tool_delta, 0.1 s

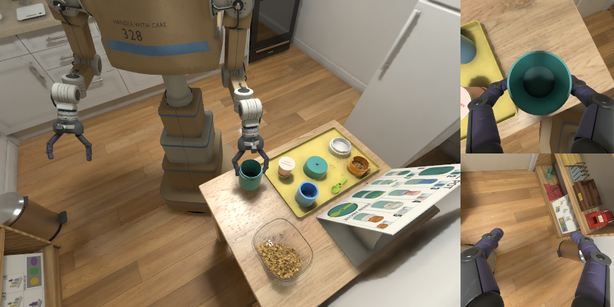R -623 668 467, -18 78 -60, -94 -31 -12, 106, tips 0 -62 146, 0 61 147. L 66 704 416, 5 87 -49, -99 -1 -12, 81, tips 0 52 146, 0 -45 146. Base. Camera 805, -2 82 58, 100 2 0

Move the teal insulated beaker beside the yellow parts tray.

R500500500500500500499t500500499i500500500 L480486512504499496485t500480499i500529495 B500500500
